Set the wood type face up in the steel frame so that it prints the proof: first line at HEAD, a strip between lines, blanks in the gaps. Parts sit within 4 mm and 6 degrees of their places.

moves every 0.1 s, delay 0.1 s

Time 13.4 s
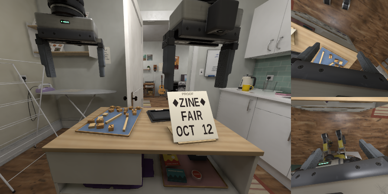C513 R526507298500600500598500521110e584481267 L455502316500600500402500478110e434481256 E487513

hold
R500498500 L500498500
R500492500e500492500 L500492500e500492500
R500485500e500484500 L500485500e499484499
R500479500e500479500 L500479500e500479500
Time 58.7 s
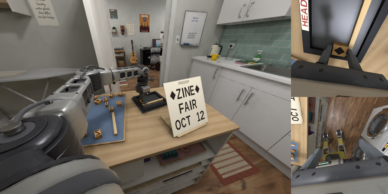C531 R575499243500600500570500429110e580473178 L496596390500600500546500411045e444536340 E545532

L492486501500498500500
L479485504501494499500
L465487506501490498500
L450491509502486497500
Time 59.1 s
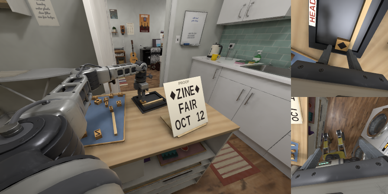C531 R575499243500600500570500429110e580473178 L491591391500600501550500413045e440535339 E545532

L439496511502483497500
L434499511503481497500
L433500511503481497500
L432500512503481497500
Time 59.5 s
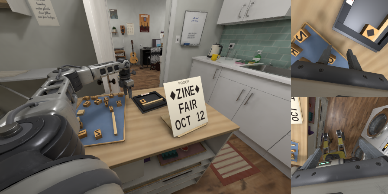C531 R575499243500600500570500429110e580473178 L467588395504600505569500428045e425535332 E545532

L432500512504481497500
L432501512504481498500
L432502512504481498500
L433504512504481499500
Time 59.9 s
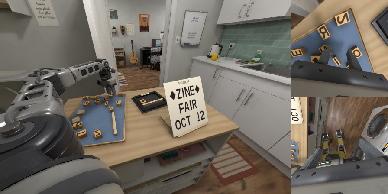C531 R575499243500600500570500429110e580473178 L437588400506599511587500451045e414536325 E545532

L436504511504482499500
L446504509504485499500
L458504507503488500500
L474504505502492501500
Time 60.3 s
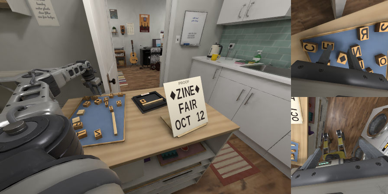C531 R575499243500600500570500429110e580473178 L410590405505598518597499475045e412536323 E545532

L488503503
L496501502500499500500
hold
L501500500
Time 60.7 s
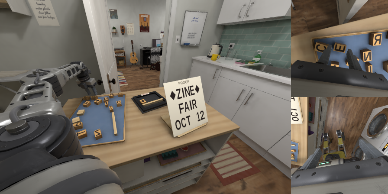C531 R575499243500600500570500429110e580473178 L402591406504598520598500483045e414536325 E545532

hold
hold
L500504500500500500507
L501508500
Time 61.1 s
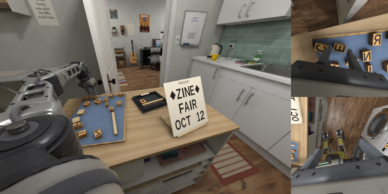C531 R575499243500600500570500429110e580473178 L403591406504598520598500483045e414536325 E545532

L501511501
L501512501
L501510500
L501507500
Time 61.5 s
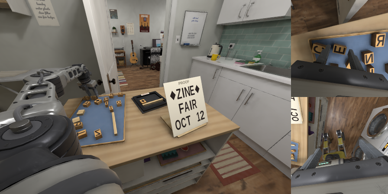C531 R575499243500600500570500429110e580473178 L403595407504598520598500483052e415536325 E545532

hold
L500501500
hold
hold
L500500500500500500481
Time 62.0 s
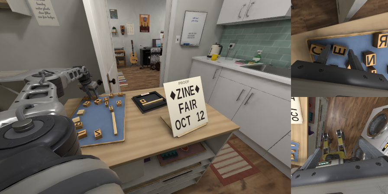C531 R575499243500600500570500429110e580473178 L403597407504598520598500483052e415537325 E545532

hold
hold
hold
L500500500500500500494
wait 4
L500495500
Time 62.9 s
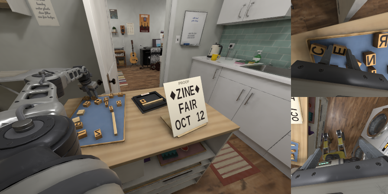C531 R575499243500600500570500429110e580473178 L403597407504598520598500483039e415537325 E545532

L500490500
L500485500
L502481500500499500500
L509481499500494500500
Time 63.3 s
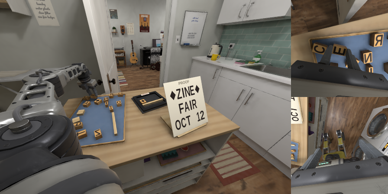C531 R575499243500600500570500429110e580473178 L403592407504598520598500483039e414536325 E545532

L518483497500488500500
L534488496500479500500
L548494494500470500500
L557499493500463500500
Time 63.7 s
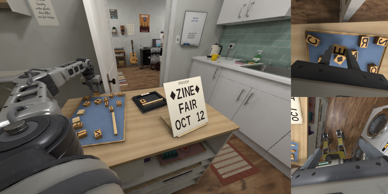C531 R575499243500600500570500429110e580473178 L414586405499598521600500507039e412535322 E545532

L561500492500460500500
L565500492500458499500
L567501491499456499500
L569501491499455500500
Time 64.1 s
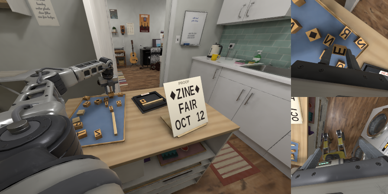C531 R575499243500600500570500429110e580473178 L441586402487598517578500562039e416536326 E545532

Re500500500 L569500491500455500500e545500526
L569500491500455500500e550498524
L568501491500455499500
L567504492500456499500
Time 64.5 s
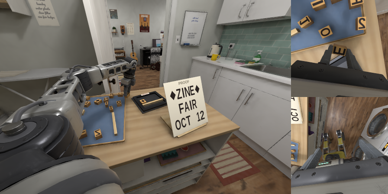C531 R575499243500600500570500429110e580473178 L471586398480598505523500597039e435536337 E545532

L565505492500458500500
L556504493500464500500
L544504494501472500500
L527504496501482500500
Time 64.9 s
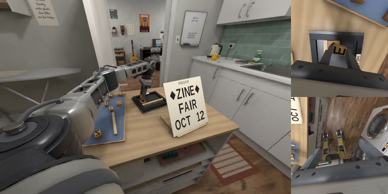C531 R575499243500600500570500429110e580473178 L497588394481598493466500594039e460537342 E545532

L514503498500491500500
L505502500500496499500
hold
hold
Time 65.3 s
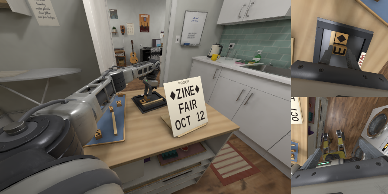C531 R575499243500600500570500429110e580473178 L503589393482598491454500589039e468538342 E545532

hold
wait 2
L500502500
L500504500
L501505500
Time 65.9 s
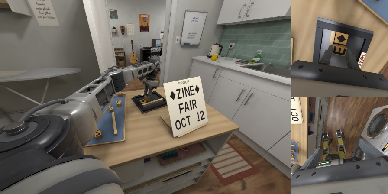C531 R575499243500600500570500429110e580473178 L503590394482598491454500589039e468538342 E545532

L501506500
L500506500
L499505500
L500505500
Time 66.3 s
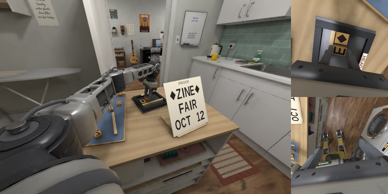C531 R575499243500600500570500429110e580473178 L503592393482598491454500589039e468539342 E545532

L500506500
L499506499
L498505499
L499505499
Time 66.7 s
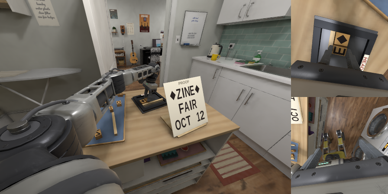C531 R575499243500600500570500429110e580473178 L503595393482598491454500589039e468540342 E545532

L499504500
L499503500
L500502500
hold
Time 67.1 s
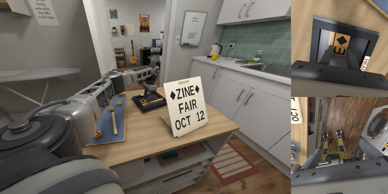C531 R575499243500600500570500429110e580473178 L502596393482598491454500589039e467541342 E545532

hold
L500501500500500500510
L500501500500500500506
hold
hold
